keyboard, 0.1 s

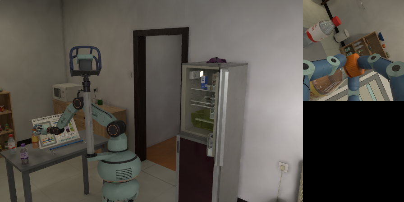R -1041 731 2156, -95 10 30, 21 -50 84, 21, tips 0 -20 146, 12 7 145, -18 11 146. Base. Camera 1761, 0 21 98, 100 0 0

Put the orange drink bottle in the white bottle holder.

> d28 w14 e3 x15
